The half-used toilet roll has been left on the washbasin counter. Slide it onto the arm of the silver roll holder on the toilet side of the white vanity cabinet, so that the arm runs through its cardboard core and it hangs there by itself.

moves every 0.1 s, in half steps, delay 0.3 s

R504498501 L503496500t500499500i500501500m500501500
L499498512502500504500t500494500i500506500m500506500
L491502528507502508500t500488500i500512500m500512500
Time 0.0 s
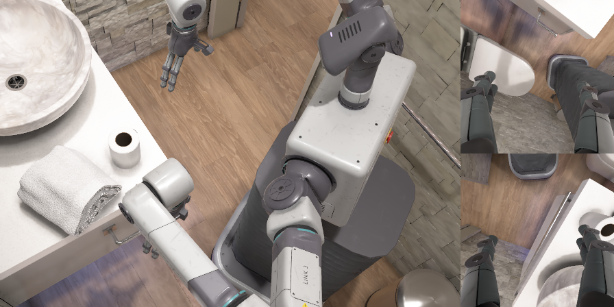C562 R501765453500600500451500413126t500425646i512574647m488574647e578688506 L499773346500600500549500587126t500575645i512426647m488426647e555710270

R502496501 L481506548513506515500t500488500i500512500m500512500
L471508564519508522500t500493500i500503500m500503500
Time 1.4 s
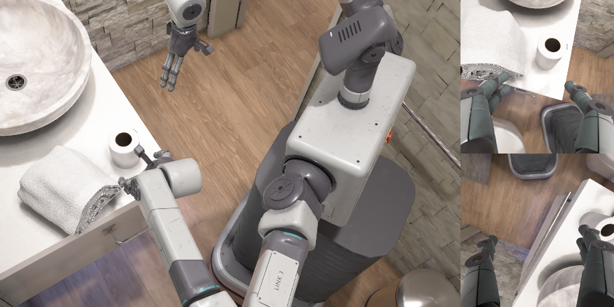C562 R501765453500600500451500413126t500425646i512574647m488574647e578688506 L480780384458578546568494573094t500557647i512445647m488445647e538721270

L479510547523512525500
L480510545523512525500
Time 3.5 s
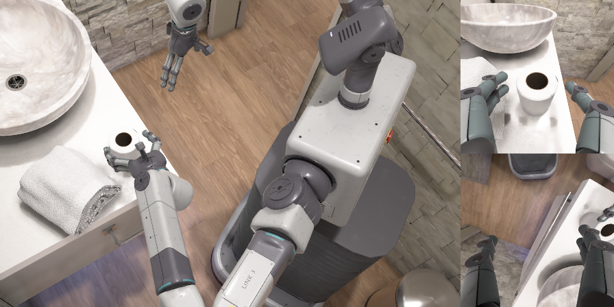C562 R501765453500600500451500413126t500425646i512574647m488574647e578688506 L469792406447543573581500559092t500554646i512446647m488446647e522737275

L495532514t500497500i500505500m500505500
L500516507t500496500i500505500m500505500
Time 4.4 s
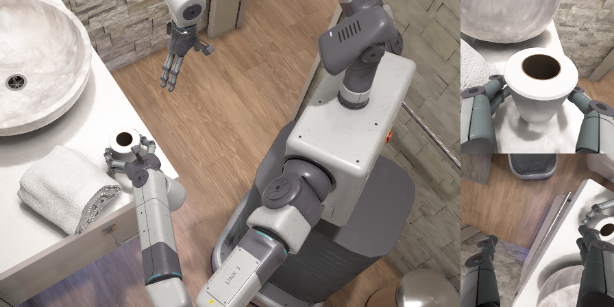C562 R501765453500600500451500413126t500425646i512574647m488574647e578688506 L465805411447543573581500559078t500551646i512457647m488455647e514748280

L543448460512506484500i500507500
L562464442520510477500t500490500i500509500m500509500
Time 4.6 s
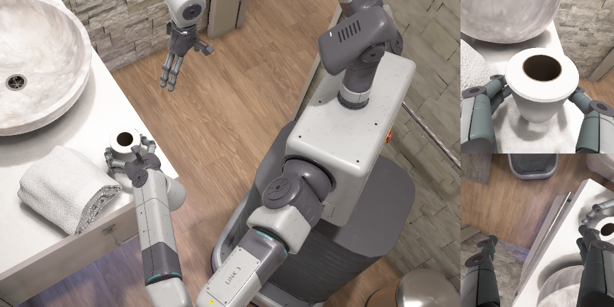C562 R501765453500600500451500413126t500425646i512574647m488574647e578688506 L465804410447543573581500559078t500552646i512458647m488454646e514747280

L572484432522512474500i500509499
L577496426523512470500
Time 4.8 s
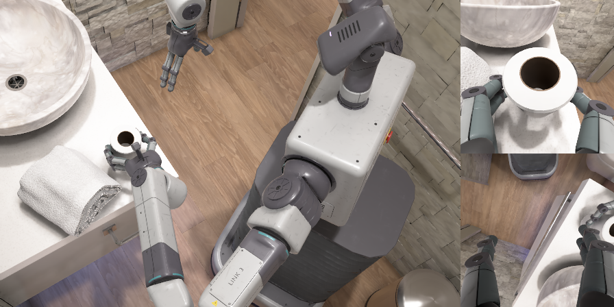C562 R501765453500600500451500413126t500425646i512574647m488574647e578688506 L467798409448543574581497558075t500549646i512457647m488456646e517743278

L578498428523512470500e562390502
L578502428523512470500e545394517
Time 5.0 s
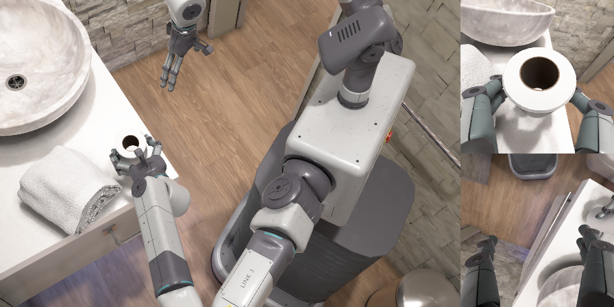C562 R501765453500600500451500413126t500425646i512574647m488574647e578687506 L473794403454542578582488555073t500547646i512458647m488456647e525734274

L574506430523510470500e531414522
L569520440524510468500
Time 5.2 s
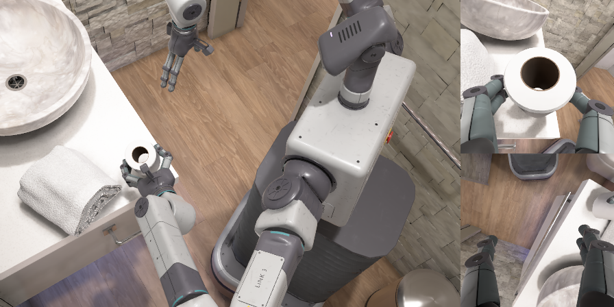C562 R501765453500600500451500413126t500425646i512574647m488574647e578688506 L481794396461539583582475551072t500547646i512459647m488458647e534724271

L562538449523508467500
L548560464520504465500
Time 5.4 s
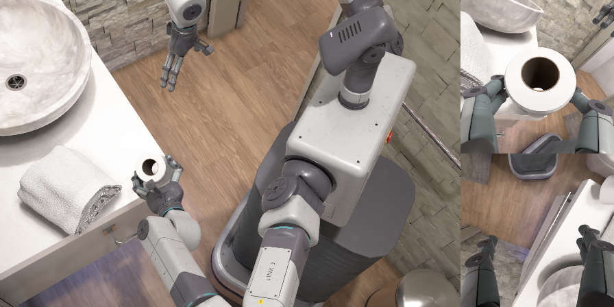C562 R501765453500600500451500413126t500425646i512574647m488574647e578688506 L488794388468536588581462545071t500547646i512460646m488458647e540712272

L536576480517500465500
L528592493515498464500
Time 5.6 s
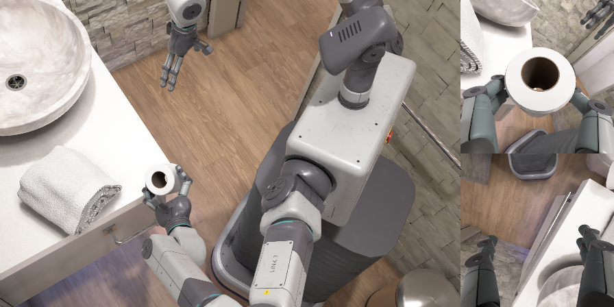C562 R501765453500600500451500413126t500425646i512574647m488574647e578688506 L496795382475531592577449539070t500546646i512460646m488458647e542706274

L520604503514498465500
L515612509512496464500
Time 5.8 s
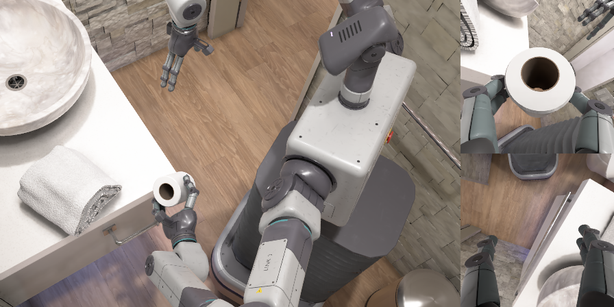C562 R501765453500600500451500413126t500425646i512574647m488574647e578688506 L501801378480527594571437533070t500546646i512460646m488458647e538708274

L513612513512494464500
L513612513511494466500
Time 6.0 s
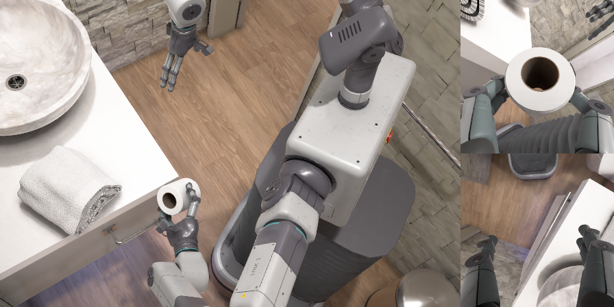C562 R501765453500600500451500413126t500425646i512574647m488574647e578688506 L503811377482524595562427530070t500546646i512460646m488458647e532717274

L513612513510494465500
L510612513510494465500
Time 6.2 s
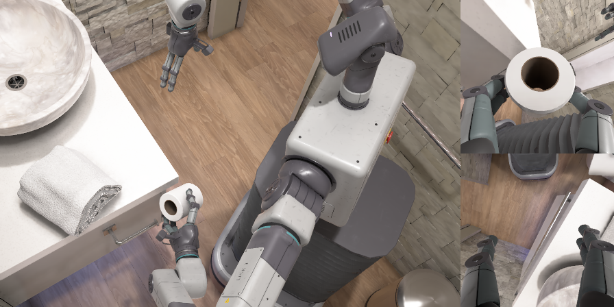C562 R501765453500600500451500413126t500425646i512574647m488574647e578688506 L505823377484521596551418526069t500546646i512460646m488458647e526729274

L506608515511494466500e483614535
L504608521511496466500e484610543
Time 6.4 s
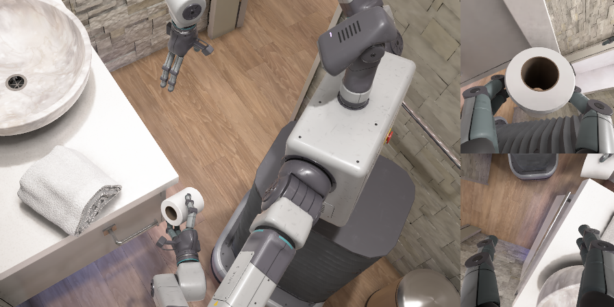C562 R501765453500600500451500413126t500425646i512574647m488574647e578688506 L506834379485518597540411523069t500546646i512460646m488458647e522742275

L498600526510496470500e488602549
L490592533509494472500
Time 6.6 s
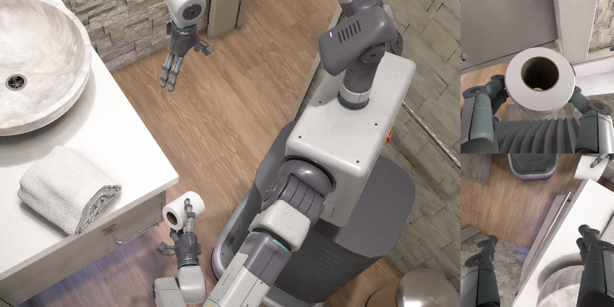C562 R501765453500600500451500413126t500425646i512574647m488574647e578688506 L507846380485516598528406520069t500546646i512460646m488458647e520754277

L482580537507494475500
L479558537505496481500
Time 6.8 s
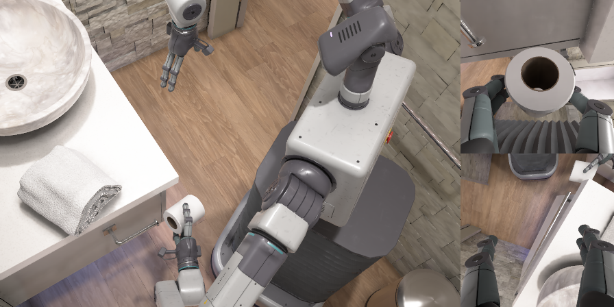C562 R501765453500600500451500413126t500425646i512574647m488574647e578688506 L507858382486513598515402516069t500546646i512460646m488458647e518766282

L482536529503498487500
L489516517
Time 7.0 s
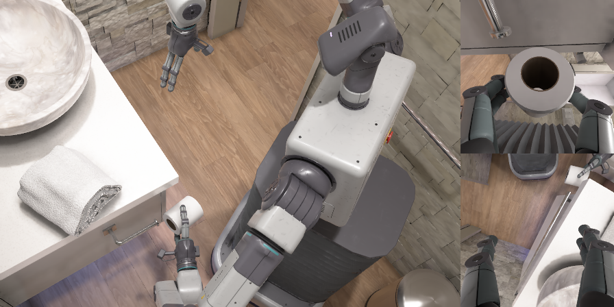C562 R501765453500600500451500413126t500425646i512574647m488574647e578688506 L506868385485511598505401512069t500546646i512460646m488458647e517776287

hold
hold
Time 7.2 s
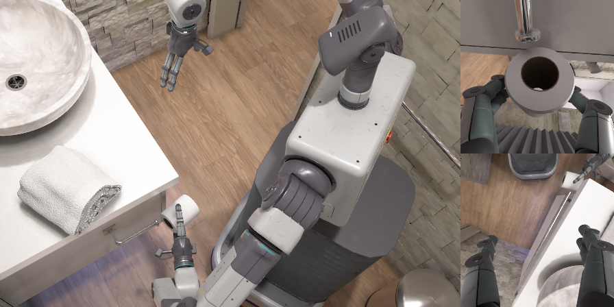C562 R501765453500600500451500413126t500425646i512574647m488574647e578688506 L504875389485510598497400509069t500546646i512460646m488458647e517784292

hold
hold
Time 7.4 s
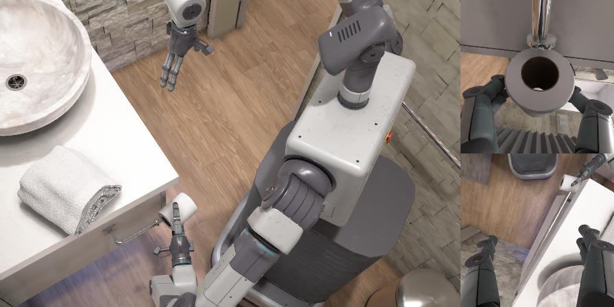C562 R501765453500600500451500413126t500425646i512574647m488574647e578688506 L502877391485510598494401509069t500546646i512460646m488458647e517786294

L499496502500504500500
L497496500500508500500
